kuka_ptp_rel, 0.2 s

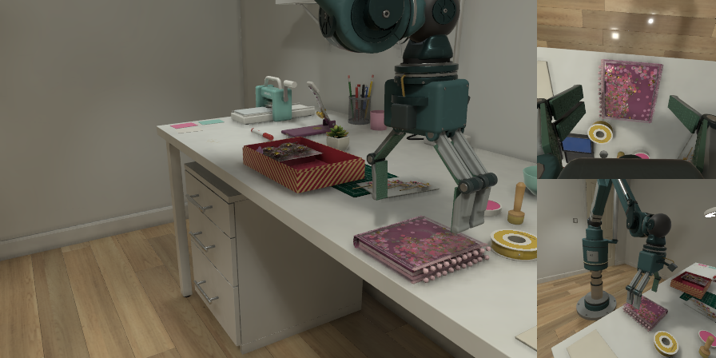R joints -29 52 133 -3 89 161, 880 461 77, 4 -4 -100, -75 66 -5, 164. Torso joints 178. Camera 850 -271 379, -28 90 -33, 96 28 -2

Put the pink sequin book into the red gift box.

PTP_REL {A1 -0.15, A2 0.47, A3 -0.23, A4 -0.09, A5 0.32, A6 1.33}
